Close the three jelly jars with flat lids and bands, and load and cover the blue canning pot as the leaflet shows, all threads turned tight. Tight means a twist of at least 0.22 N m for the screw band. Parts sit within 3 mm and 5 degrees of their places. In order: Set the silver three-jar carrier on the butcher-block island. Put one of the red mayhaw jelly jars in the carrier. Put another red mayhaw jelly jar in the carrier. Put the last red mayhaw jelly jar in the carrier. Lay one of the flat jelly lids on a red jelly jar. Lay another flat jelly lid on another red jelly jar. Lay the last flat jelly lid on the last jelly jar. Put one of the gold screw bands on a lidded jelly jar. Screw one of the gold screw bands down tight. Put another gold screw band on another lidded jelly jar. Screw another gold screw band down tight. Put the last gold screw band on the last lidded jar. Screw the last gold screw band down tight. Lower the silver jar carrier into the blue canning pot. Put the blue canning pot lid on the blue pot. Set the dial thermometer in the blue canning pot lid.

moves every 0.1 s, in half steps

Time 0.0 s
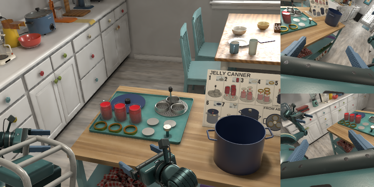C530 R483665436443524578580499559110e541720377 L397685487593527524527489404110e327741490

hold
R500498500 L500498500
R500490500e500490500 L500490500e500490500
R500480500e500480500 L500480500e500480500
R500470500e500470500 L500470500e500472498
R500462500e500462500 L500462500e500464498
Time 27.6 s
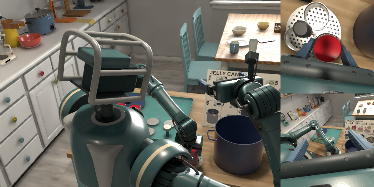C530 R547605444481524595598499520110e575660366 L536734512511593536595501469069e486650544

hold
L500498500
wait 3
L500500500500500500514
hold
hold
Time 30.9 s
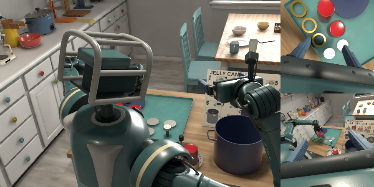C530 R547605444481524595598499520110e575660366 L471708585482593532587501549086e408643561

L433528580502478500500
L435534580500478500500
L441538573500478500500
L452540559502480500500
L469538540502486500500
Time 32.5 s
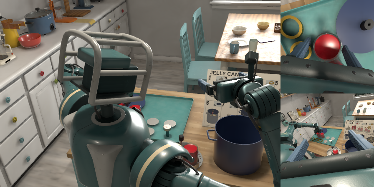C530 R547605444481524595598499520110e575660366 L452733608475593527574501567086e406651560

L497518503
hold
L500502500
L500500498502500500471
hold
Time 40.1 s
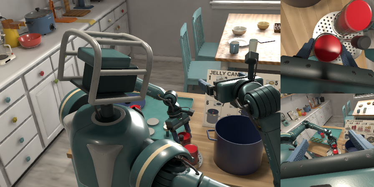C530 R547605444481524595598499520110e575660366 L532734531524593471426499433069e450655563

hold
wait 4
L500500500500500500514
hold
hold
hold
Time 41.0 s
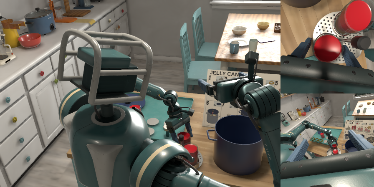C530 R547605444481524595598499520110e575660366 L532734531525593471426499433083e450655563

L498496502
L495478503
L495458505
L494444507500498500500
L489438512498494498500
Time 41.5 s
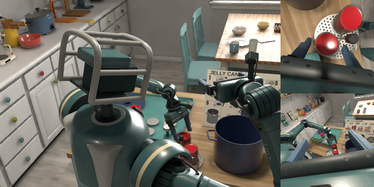C530 R547605444481524595598499520110e575660366 L530724533525593472427499432083e447652564

L472446527497484495500
L454456541493472494503
L444468551493468492500
L438478558494466490500
L438486560494466490500
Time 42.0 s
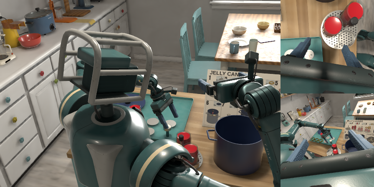C530 R547605444481524595598499520110e575660366 L517714545539589476448500415086e425649565

L436492560494468490500
L435496562494468490500
L435496564494466490500
L435498564496466491500
L435500564498466489500
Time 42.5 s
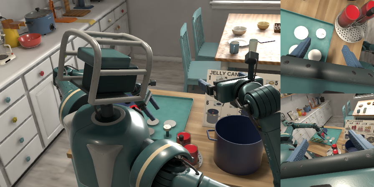C530 R547605444481524595598499520110e575660366 L499713562553584487477499403086e400652558

L435502564498466489500
L435504564498468489500
L434506565498466489500
L434506565500466490500
L434508567500466490500e456508460
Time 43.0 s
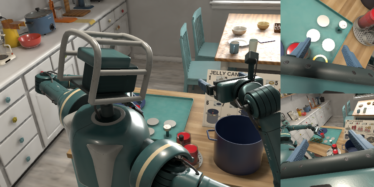C530 R547605444481524595598499520110e575660366 L482714580563577504508499400086e383653547

L436510568503466488500e461510463
L438514566503466488500e470508467
L443516563502470490500e477504474
L458518552502476492500
L473520537503482495500
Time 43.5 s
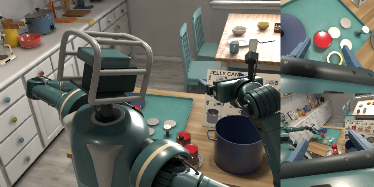C530 R547605444481524595598499520110e575660366 L468718596566571523535499406086e375654540

L488514518502490498500
L497504505500496500500
hold
hold
L511518505
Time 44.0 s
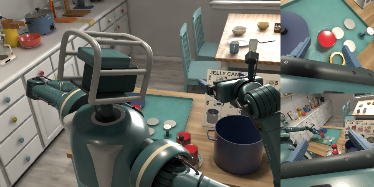C530 R547605444481524595598499520110e575660366 L467720597566571526538499407086e375654540

L521534509
L526546510
L528548512
L525546509
L523542509
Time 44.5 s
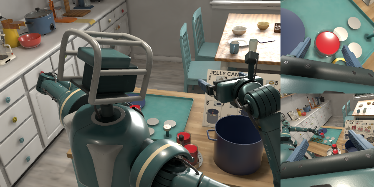C530 R547605444481524595598499520110e575660366 L474732600566571526538499407086e384654548

L517532508
L513522507
L509516504
L508514502
L504508501
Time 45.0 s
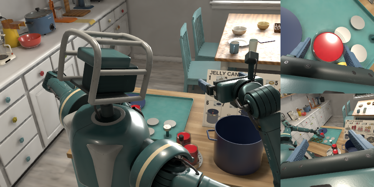C530 R547605444481524595598499520110e575660366 L477737601566571526538499407086e390654553

hold
hold
L500500500500500500471
hold
hold
hold
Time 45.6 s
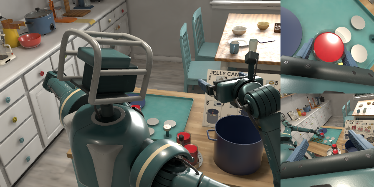C530 R547605444481524595598499520110e575660366 L477738601566571526538499407070e391654553

L500500500
hold
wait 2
L500478500
L503454495500502500500
L514442474502508498500
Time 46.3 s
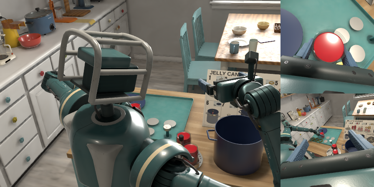C530 R547605445481525595598499520110e575660366 L477733601566571525537499407069e388654551

L522446445502514500500
L534458421500520500500
L542470409500522498500
L546480402500522498500
L545486397500524500500
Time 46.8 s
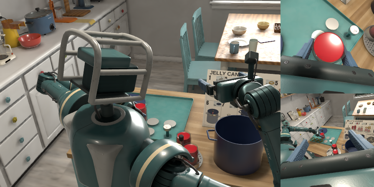C530 R547605445481524595598499520110e575660366 L486724580569571514520500402069e384653548

L545490397498524500500
L545494397498522500500
L545496397500522500500
L543496399500524500500
L544498395500524500500
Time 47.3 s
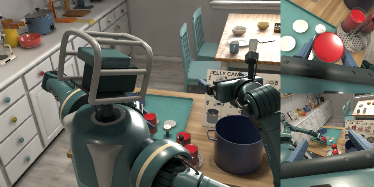C530 R547605444481524595598499520110e575660366 L498722553570571499499499400069e390654553

L543502399500522500500
L545502397498524498500e563506532
L543504399498524500500e571506532
L539504406500522500500
L535508416500518500500
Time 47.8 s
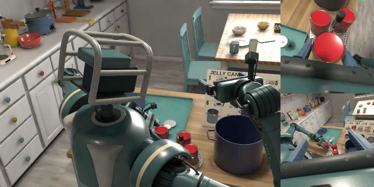C530 R547605444481524595598499520110e575660366 L510723526569571483478499403069e407656561

L529508433500514500500
L521508451500512500500
L511504476
hold
hold
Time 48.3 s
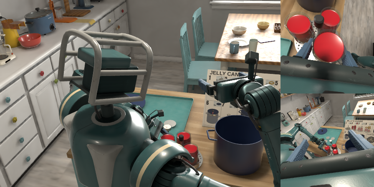C530 R547605444481524595598499520110e575660366 L515725515567571478470499405069e417660563

hold
L498498500
L504506501
L514520503
L516532503
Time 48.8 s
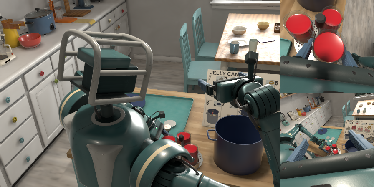C530 R547605444481524595598499520110e575660366 L516729516567571478469499405069e419661563

L508536502
L502534500e511516498
L498530500e509514498
L498522500e504510499
hold
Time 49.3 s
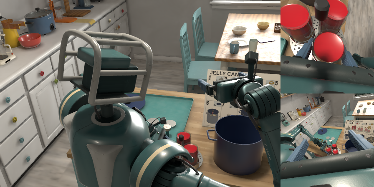C530 R547605444481524595598499520110e575660366 L517736516567571478470499405069e422666563

hold
hold
L500498500500500500500
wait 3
L500500500500500500514
hold
hold
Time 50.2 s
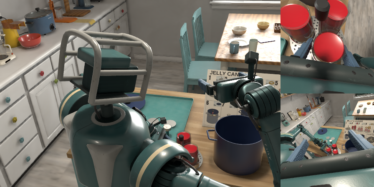C530 R547605444481524595598499520110e575660366 L517736516567571477470499405080e422666563

hold
hold
L491486502
L483466504
L478450507
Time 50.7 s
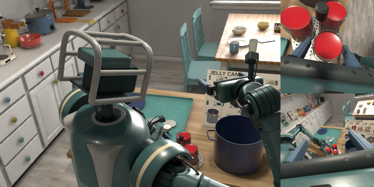C530 R547605444481524595598499520110e575660366 L516732516567571478470499405083e419663563

L476440507
L477430513502498502500
L481422520502496502495e459456491
L498424538501492504500e475458494
L522434560503490507500e497462497
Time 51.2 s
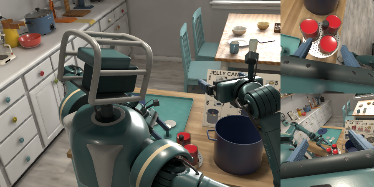C530 R547605444481524595598499520110e575660365 L511713522566572481473499404078e408652561

L541452576503490507500
L551470587500490508500
L549492595500488508500
L542506599503488507500
L525520602503488507500
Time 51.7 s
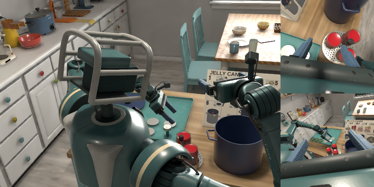C530 R547605444481524595598499520110e575660365 L523707546563577488483499401078e416647563

L508530602501488506500
L491540598501488506500e504508501
L477548595501488506500e498508500
L464554588503488507500
L455560582502488509500
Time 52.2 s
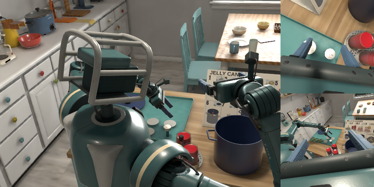C530 R547605444481524595598499520110e575660365 L520719572558581495493499400078e417650564

L454566570500488508500
L460574563501488506500
L478568544501490506500
L501558525501492504500
L508538512
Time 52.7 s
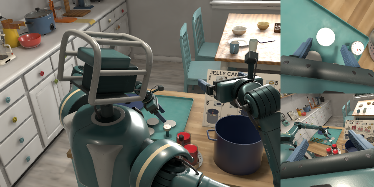C530 R547605444481524595598499520110e575660365 L512737586554584501503499400078e419656564

hold
hold
L500500500
hold
L504506499500500502500
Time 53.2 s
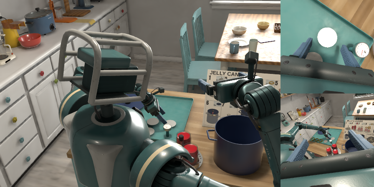C530 R547605444481524595598499520110e575660365 L513738587553585501504499400078e420657564

L513518499
L520532500500500502500
L526538504
L524534501
L518526500e529510500
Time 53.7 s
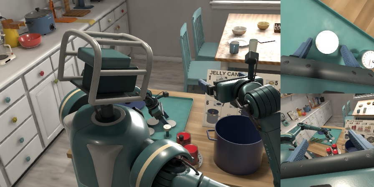C530 R547605444481524595598499520110e575660365 L518746587552585501504499400078e428661565

L512518501e522502501
L506510501e512502501
hold
hold
L500500500500500500484
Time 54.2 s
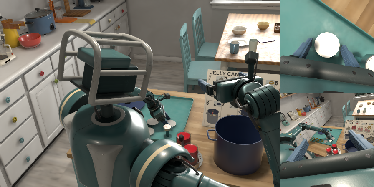C530 R547605444481524595598499520110e575660365 L519749587552585501504499400078e431661565

hold
hold
hold
hold
hold
L500472498500502500500
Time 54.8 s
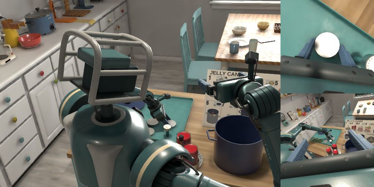C530 R547605444481524595598499520110e575660365 L519748587552585501504499400065e431661565

L501442494500506500500
L504416482500514500500
L504408464500518500500
L506412444500520500500
L510422426500520500500
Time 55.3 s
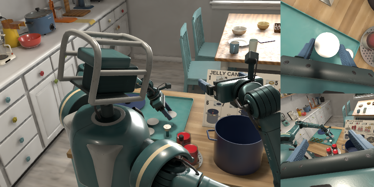C530 R547605444481524595598499520110e575660365 L520728579552585495491500400065e424653565

L511436414500520500500
L511448404498522500500
L512460398498520502500e508476500
L513468394500520502500
L513478392500520500500
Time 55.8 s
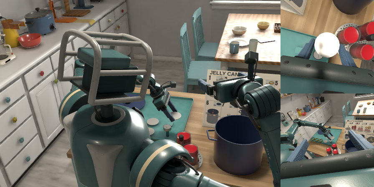C530 R547605444481524595598499520110e575660365 L523714554550585485473499404065e424646565

L514486390498522500500
L513492394498520500500
L514496399500518500500
L513502415500516500500
L510506437498512500500e535494499
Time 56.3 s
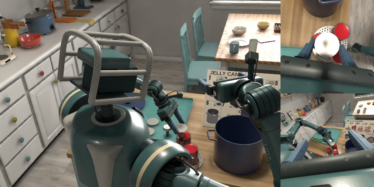C530 R547605444481524595598499520110e575660365 L527712526547585477456499410065e434645565

L505506466498506500500
hold
L500500500500502500500
hold
hold
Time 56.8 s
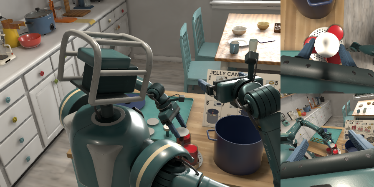C530 R547605444481524595598499520110e575660365 L528713522546585475453499412065e436644565

L512496484
L524494464
L531498452
L534506448
L527522461
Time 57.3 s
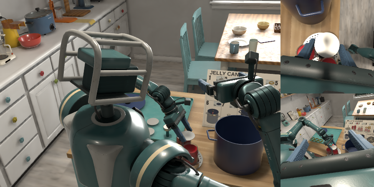C530 R547605444481524595598499520110e575660365 L534713513546585475453499412065e447644564

L515536477
L504538491
L500534498e511512498
L500524500
L500516500
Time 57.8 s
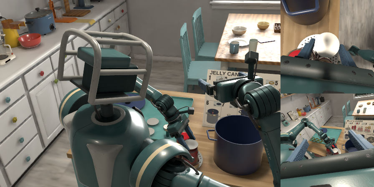C530 R547605444481524595598499520110e575660365 L536721510546585475453499412065e452648563

L500512500
L500510500
L500510500
L500510500
L500508500
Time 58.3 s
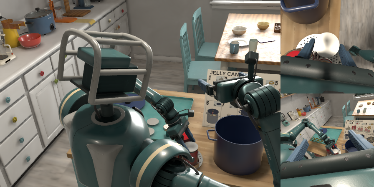C530 R547605444481524595598499520110e575660365 L536724510546585475453499412065e453649563

hold
hold
L498500502
L498500502500498500510
hold
L500500500500500500500
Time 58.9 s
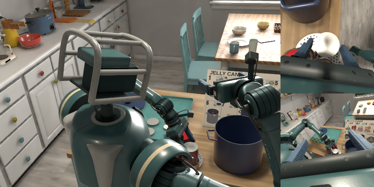C530 R547605444481524595598499520110e575660365 L535725510546585475454499411075e452650563

hold
L500496502
L493474505500494500500
L485452513500488500500
L472446533500478500500
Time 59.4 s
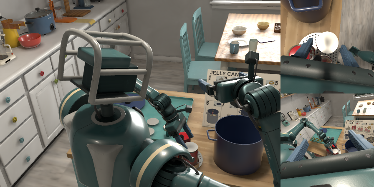C530 R547605444481524595598499520110e575660365 L533718512548585478459499409075e449647564

L462452551500468500503e435474508
L455468566500464500500e425482506
L453484574500464500500e421496503
L452498578500464500500e424506500
L450506579500462502500
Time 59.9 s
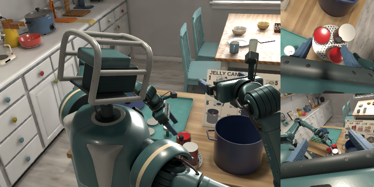C530 R547605444481524595598499520110e575660365 L521712531552585495492499400078e429644565

L452512578500462502500
L454518578500464500500
L454520578502464500500
L454524578502462500500
L456526578500462500500
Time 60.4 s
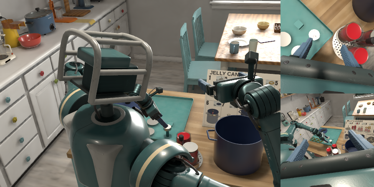C530 R547605444481524595598499520110e575660365 L508717552551585513527499404078e412649562

L456528578500462500500e466506486
L458532579500464500500
L461532577500464500500
L461538577500462500500
L463540574502464500500
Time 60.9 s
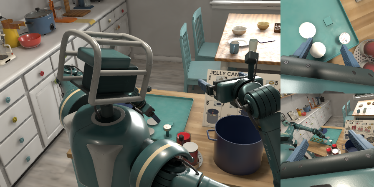C530 R547605444481524595598499520110e575660365 L497727573543585530558499419078e404652560

L468544573502464502500
L472546572500464500500
L483544558500468500500
L495538542500476500500
L499522522502486500500e523498509
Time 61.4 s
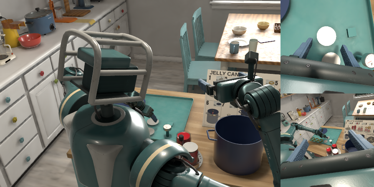C530 R547605444481524595598499520110e575660365 L492738588533585540578499438078e408655561

L500508508e512498503
Le502502500
hold
hold
hold
hold
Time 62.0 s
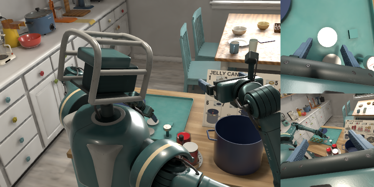C530 R547605444481524595598499520110e575660365 L492738589532585541579500439078e409655562

L507514508
L513530517498500500500
L516538522
L516536520
L513530515
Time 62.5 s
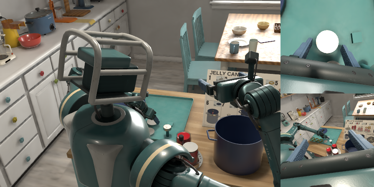C530 R547605444481524595598499520110e575660365 L495746593532586541579499439078e415657563

L508520510
L503510505
hold
hold
L500500500500500500485
hold
